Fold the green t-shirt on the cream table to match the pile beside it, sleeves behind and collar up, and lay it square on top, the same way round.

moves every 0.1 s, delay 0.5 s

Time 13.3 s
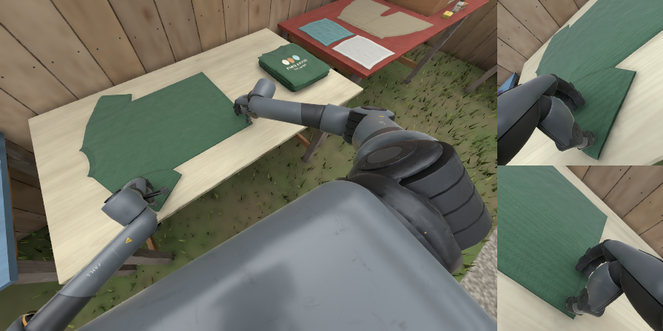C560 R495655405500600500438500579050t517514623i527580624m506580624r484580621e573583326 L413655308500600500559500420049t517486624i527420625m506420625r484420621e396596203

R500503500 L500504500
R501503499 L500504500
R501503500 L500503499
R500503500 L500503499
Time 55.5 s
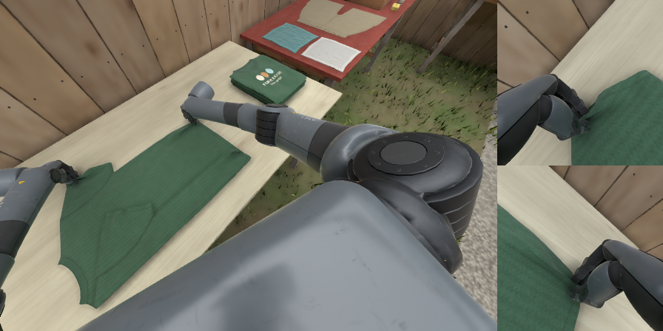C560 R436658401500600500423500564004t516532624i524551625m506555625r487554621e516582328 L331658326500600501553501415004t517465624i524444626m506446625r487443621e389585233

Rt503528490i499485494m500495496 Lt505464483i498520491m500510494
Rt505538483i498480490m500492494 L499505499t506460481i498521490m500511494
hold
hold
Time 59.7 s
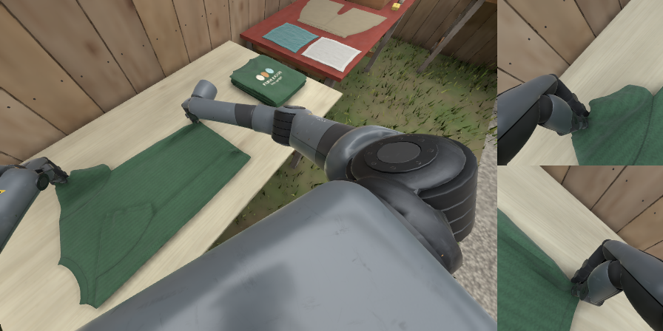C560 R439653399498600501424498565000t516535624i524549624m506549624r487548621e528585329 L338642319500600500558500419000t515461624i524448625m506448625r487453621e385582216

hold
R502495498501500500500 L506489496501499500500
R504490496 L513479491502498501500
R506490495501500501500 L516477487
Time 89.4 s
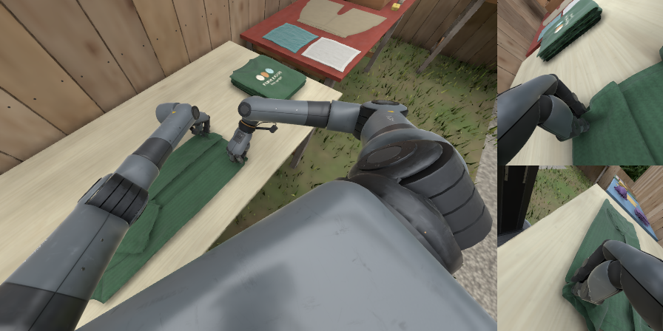C560 R493656347500600501435501424000t515537624i524552625m506553625r487547621e578579327 L452656383499600500451500413001t516466624i524449625m506447625r487452621e433583277

R493485493 L493484493500501499500
R493484491 L492484492
R493485491 L493484491
R496490495 L496490494
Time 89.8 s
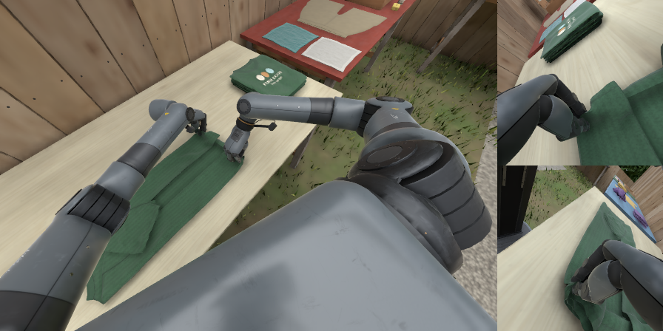C560 R490649345500600501435501424000t514538623i524552625m506553625r487547621e579576327 L449649379499600500450500413001t516466624i524449625m506447625r487452621e425586273

hold
hold
hold
hold
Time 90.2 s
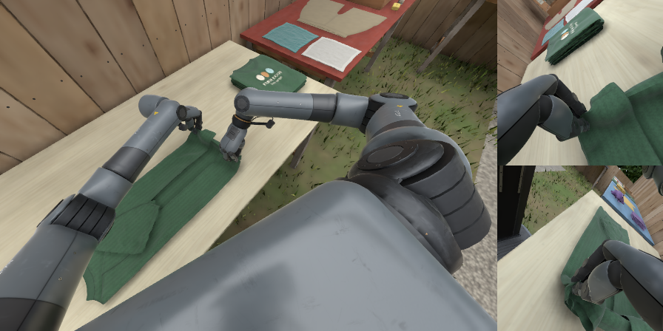C560 R488642341500600501435501424000t514538623i524552625m506553625r487547621e580574328 L447643376500600500450500414001t516466624i524449625m506447625r487452621e418587268

hold
L500499499
hold
L500500500
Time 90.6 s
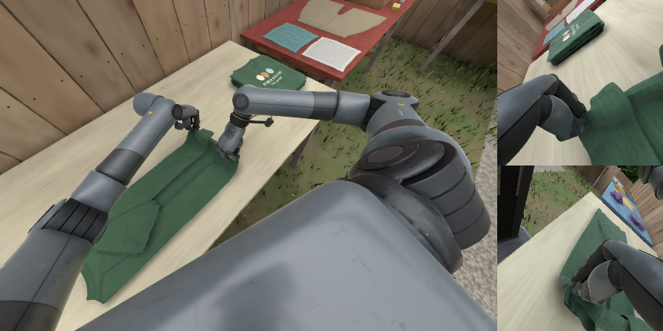C560 R487641341500600501435501424000t514538623i524551625m506553625r487547621e580574328 L446641375500600500450500414001t516466624i524449625m506447625r487452621e418587268

hold
hold
R495490494 L496489495500501501500
R491481488 L492479491500502501500
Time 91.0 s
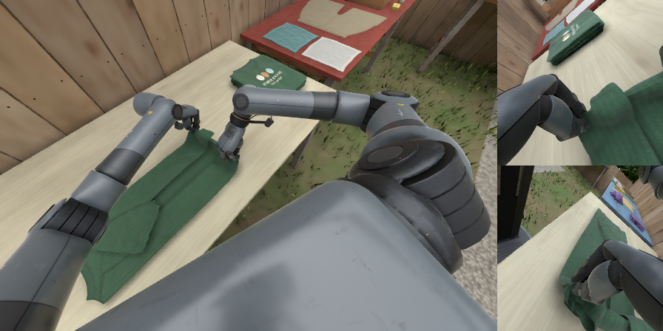C560 R487641341500600501435501424000t514538623i524551625m506553625r487547621e580574328 L446641375500600500450500414001t516466624i524449625m506447625r487452621e418587268

R489479486 L489478488
R489481486 L489481486500501500500
R488481486 L488481486
R487481485 L487481485
R486482484 L486482483499501500500
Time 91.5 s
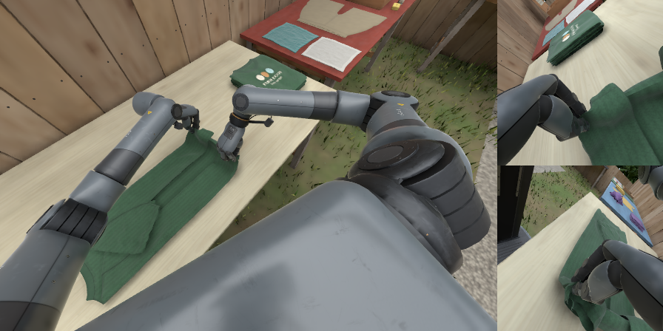C560 R485638339500600500435501424000t514538623i524551625m506553625r487547621e579573328 L445638374499600500449500414001t516466624i524449625m506447625r487452621e414586266

R485482482 L485481482
R484482481499500501500 L484482481500501500500
R483482480 L483482480500501500500
R482483478e486498507 L482483478499502500500
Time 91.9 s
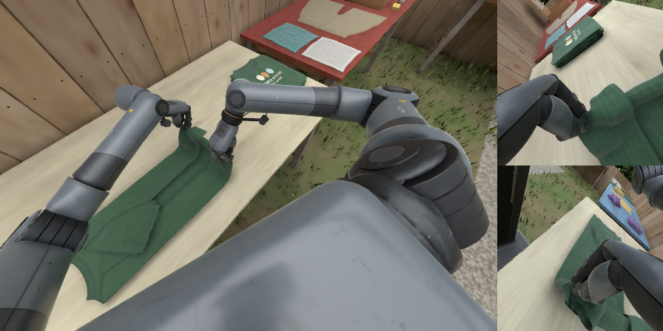C560 R481629333500600501435501424000t514538623i524551625m506553625r487547621e578572330 L440629368499600501448500415001t516466624i524449625m506447625r487452621e407586260

R481484477 L481484477
R479484476 L479484476
R479485475 L478485475500501500500e483494477
R478487474 L478487474e483493476
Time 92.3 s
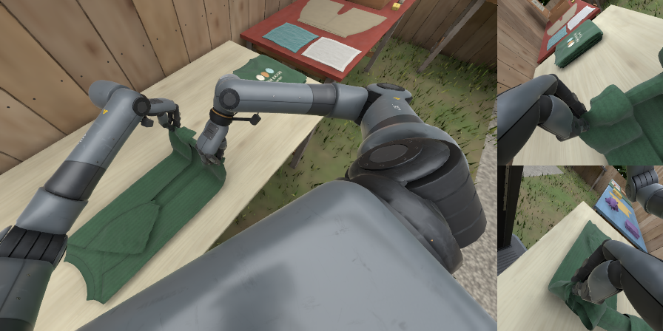C560 R474621325500600500435500424000t514538623i524551625m506553625r487547621e574572332 L433621360499600501447500415001t516466624i524449625m506447625r487452621e400586253

R478489473 L477488473499501500500
R477490472 L476490472499502500500
R476491471 L476492471i498522490
R475493471 L476494471
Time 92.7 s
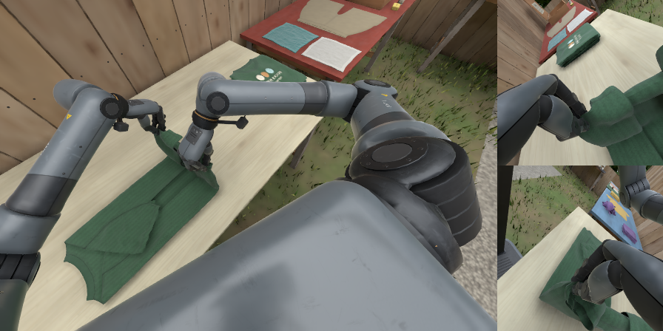C560 R465614315500600500435500424000t514538623i524551625m506553625r487547621e566572335 L424614350499600500445500416001t516466624i524449625m506447625r487452621e393584243

R475495471 L475495470499501499500
R476497471 L475497470499502499500t506464484m500513494
R478499473 L477499473
R486500483 L486500483t506463483
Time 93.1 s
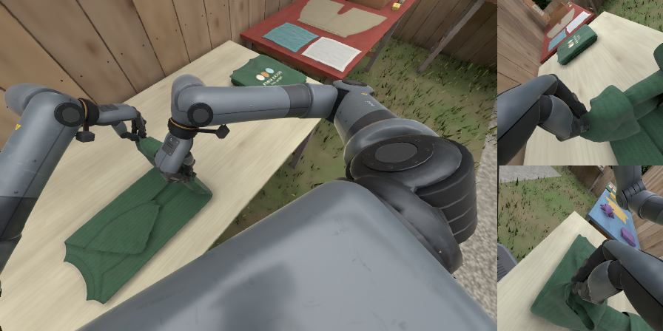C560 R455609303500600500435500424000t514538623i524551625m506553625r487547621e553574337 L414609337499600500444500417001t516466624i524449625m506447625r487452621e387581231

Li498522489m500514493
hold
hold
hold
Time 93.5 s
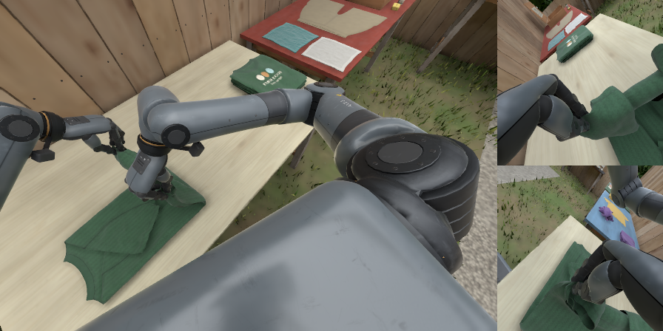C560 R444607290500600500435500424000t514538623i524551625m506553625r487547621e539576337 L403607325500600500442500418001t516466624i524450625m506447626r487452621e384579219

hold
R499500499 L498500499
hold
L499500500
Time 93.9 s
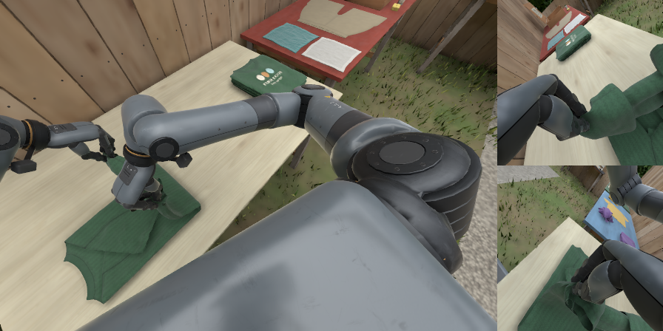C560 R441608287500600500435500424000t514538623i524551625m506553625r487547621e538576336 L401607322500600500442500418001t516466624i524449625m506448626r487453621e384579217

hold
hold
hold
hold
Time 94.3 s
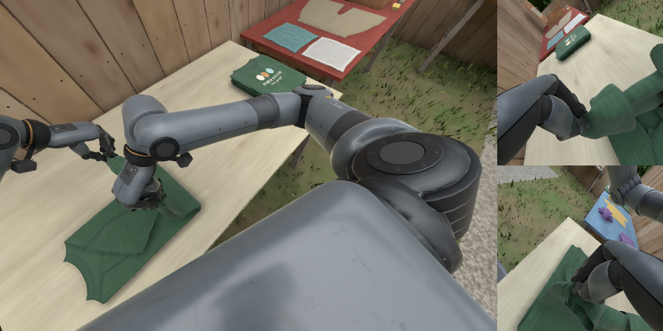C560 R441608287500600500435500424000t514538623i524551625m506553625r487547621e538577337 L400607322500600500442500418001t516466624i524449625m506448626r487453621e384579217

hold
L501500501
R501500502 L502500503500501500500 B499500503
R501500503500501500500 L502500505 B498500507
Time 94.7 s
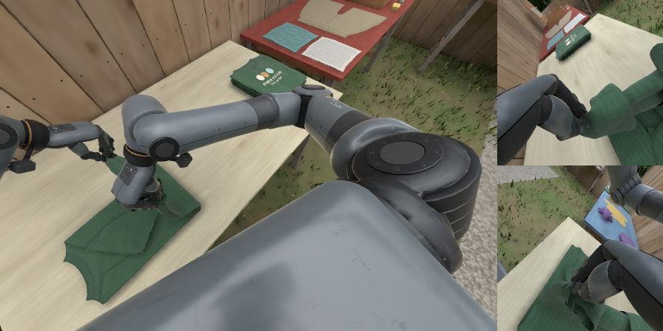C560 R441608287500600500435500424000t514538623i524551625m506553625r487547621e538577337 L400607322500600500442500418001t516466624i524449625m506448626r487453621e384579217

R501499504 L502499505500501500500 B498500511
R501499504500501500500 L503499506 B497500514
R501500506500502500500 L504500509501502500500 B496500517
R503500508500502500500 L505500511501503500500 B496500519
R505500510500503500500 L508499513500503501500 B496500521
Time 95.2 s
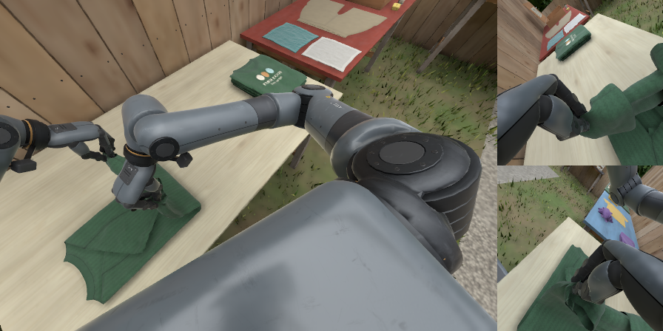C560 R442608288500600500435500424000t514538623i524551625m506553625r487547621e538576336 L401607322500600500442500419001t516466624i524449625m506448626r487453621e384579218

R506500512500503500500 L510500516500503501500 B495500521
R506500512500503500500 L511499518500503500500 B495500521
R507500512500504500500 L513499517500504500500 B495500521
R508499512500504500500 L513500517500504500500 B496500521
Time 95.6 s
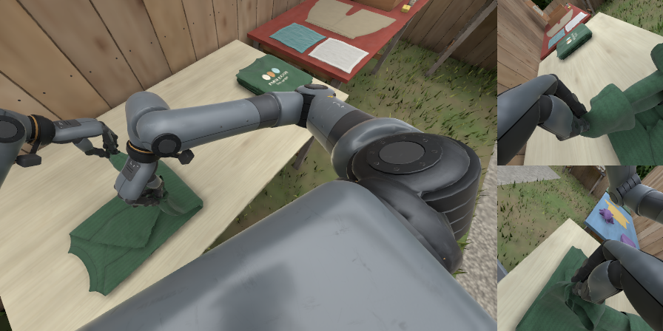C560 R442608290500600500433500426000t514538623i524551625m506553625r487547621e540576337 L402607326500600500440500420001t516466624i524449625m506448626r487453621e385579222

R508500512500504500500 L513500517500504500500 B496500519
R507500511500504500500 L513499516501504500500 B496500517
R507500510500504500500 L513500514501503500500 B496500514
R508500508500503500500 L511500512500503500500 B497500512
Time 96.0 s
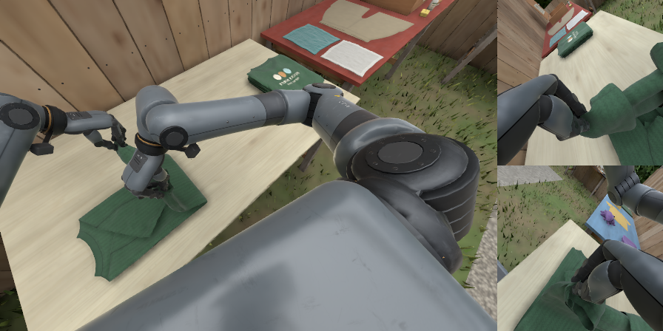C560 R445608296500600500429500430000t514538623i524551625m506553625r487547621e545576337 L407607334499600500435499424001t516466624i524449625m506448626r487453621e386579231

R507500507500502500500 L510499510500503500500 B498500509
R505499506500502500500 L509500509500502500500 B499500505
R505500504500502499500 L507500507500502500500
R504500503500502499500 L507500505
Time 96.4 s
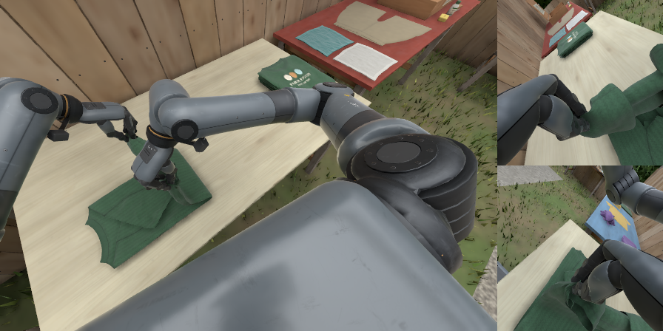C560 R448608301500600500425500433000t514538623i524551625m506553625r487547621e551575337 L412607340499600500431500427001t516466624i524449625m506448626r487453621e388579238

R503500502 L505500503500501500500
R502500501 L502500501
L501499500
hold
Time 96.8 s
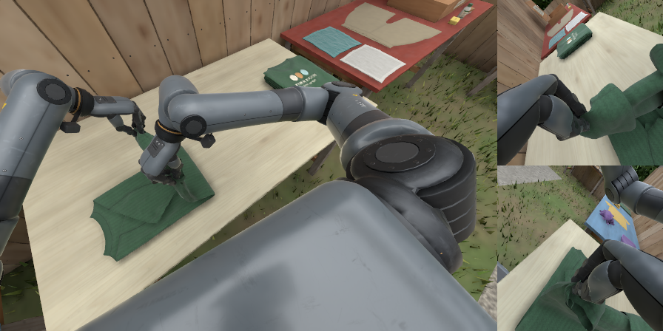C560 R451607304500600500423500436000t514538623i524551625m506553625r487547621e554575337 L416607345499600500429500430001t516466624i524449625m506448626r487453621e390579244

hold
hold
hold
hold
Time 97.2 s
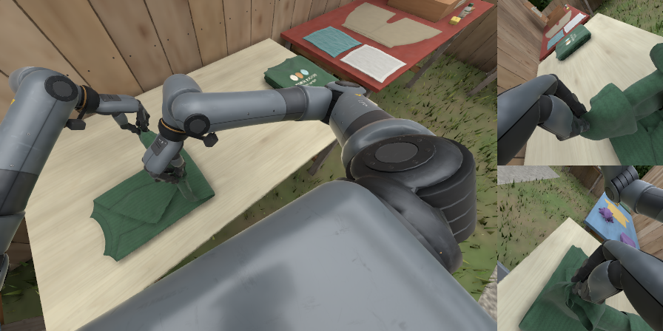C560 R452608304500600500422500437000t514538623i524551625m506553625r487547621e555575337 L418607346499600500428500431001t516466624i524449625m506448626r487453621e391579245

hold
R488501490 L488502490
R476503480 L476504480500501500500
R470505476501501500500 L470506476
R470507476 L469507476500501499500
R473508478500500501500 L472509477
R475510481 L475510480500502500500
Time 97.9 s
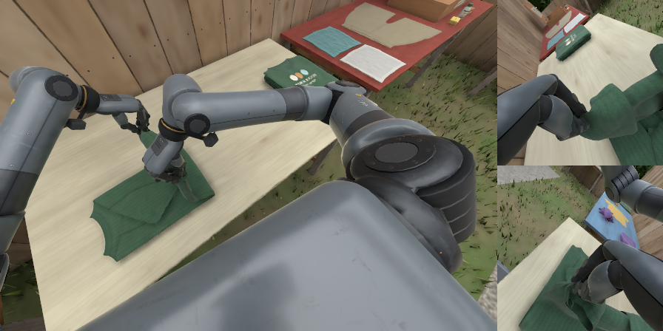C560 R448608301500600500422500437000t514538623i524551625m506553625r487547621e552575336 L414608343499600500428499431001t516466624i524449625m506448626r487453621e389579243

R476512481 L477512481
R477513481 L477513481499501500500
R478514482 L476514482499501500500
R478514483 L478514483
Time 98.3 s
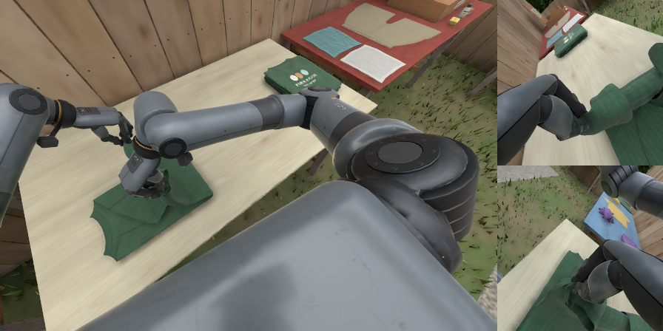C560 R436612292501600500422501438000t514538623i524551625m506553625r487547621e539578336 L402612333500600501426501432001t516466624i524449625m506448626r487453621e387580233

R480514485 L480515484500501501500
R482515486 L482516486
R484516487 L483516487499501500500
R485517487 L484516487
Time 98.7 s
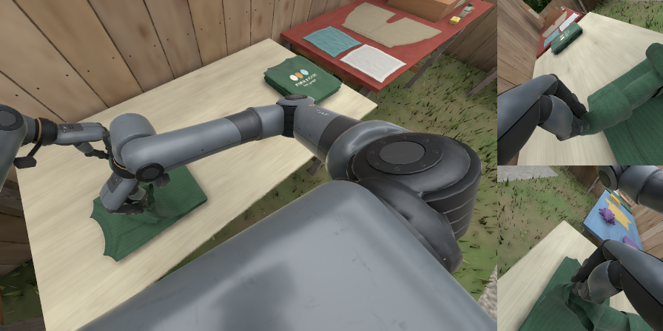C560 R427617284501600500422501437000t514538623i524551625m506553625r487547621e527581332 L393617326500600500425500434001t516466624i524449625m506448626r487453621e385580226

R485517489 L485517488500501500500
R486516489 L486516489
R488516490 L488516490500501500500
R489516491 L489516491
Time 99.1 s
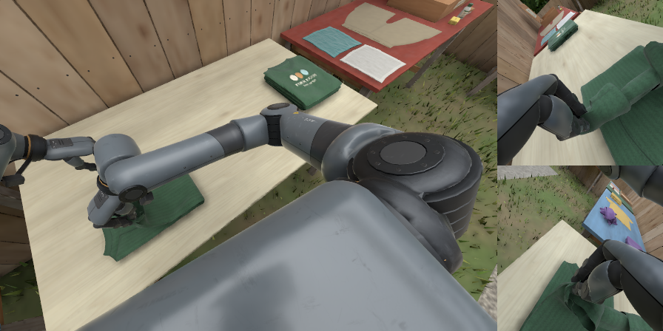C560 R418624278500600500422501437000t514538623i524551625m506553625r487547621e518584327 L384624319500600500424500435001t516466624i524449625m506448626r487453621e385581221

R490515492 L490516492
R491515493 L490515493
R492515494 L491515493500501500500
R492515494 L492515493
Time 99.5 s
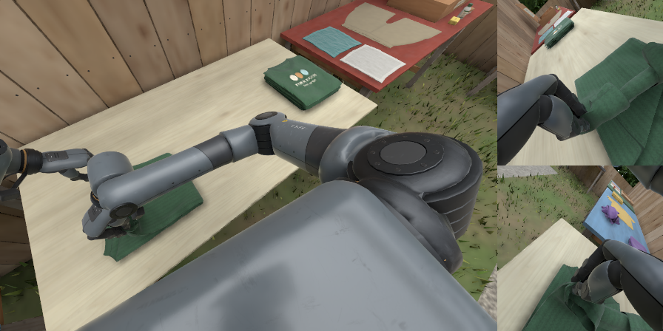C560 R411632273500600500422501437000t514538623i524551625m506553625r487547621e513586322 L378632314500600500423500436001t516466624i524449625m506448626r487453621e385582218

R493515494 L493514494
R494514495 L493514495
R494513495 L494514495500501500500
R494514496 L494514495
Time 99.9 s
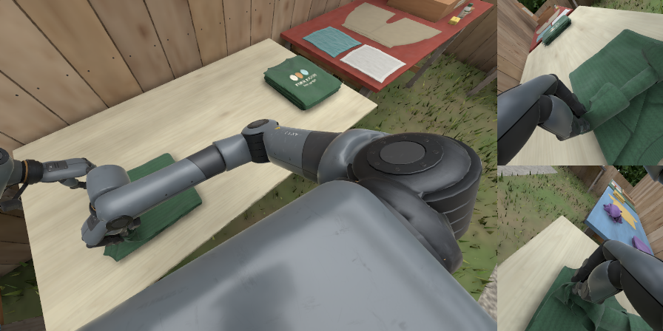C560 R408638270500600501422501438000t514538623i524551625m506553625r487547621e509588318 L374638311500600500423500436001t516466624i524449625m506448626r487453621e386583217

R495514496 L495514496
R496513497 L496513497499501501500
R497508498 L497508498
L499502499500500500500
